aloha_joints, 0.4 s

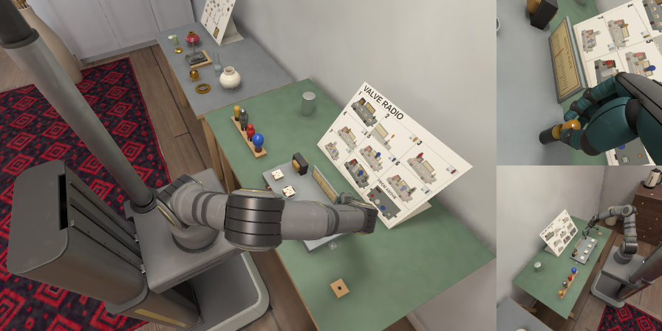R joints 67 46 45 102 9 34 -89, 485 -137 95, -1 0 -100, 69 73 0, 7, tips 13 28 104, 20 47 105, 5 48 105. Torso joints 585. Base. Camera 107 -347 835, 22 55 -81, 90 -43 -5
[1.176, 0.811, 0.788, 1.788, 0.161, 0.602, -1.547, 0.08, 0.013, 0.028, 0.104, 0.020, 0.047, 0.105, 0.005, 0.048, 0.105, 0.585, 0.000, 0.000, 0.000]

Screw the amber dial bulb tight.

[0.867, 0.493, 0.521, 2.143, 0.582, -0.075, -0.932, 0.00, 0.013, 0.042, 0.099, 0.019, 0.040, 0.103, 0.005, 0.041, 0.102, 0.585, 0.000, 0.000, 0.000]
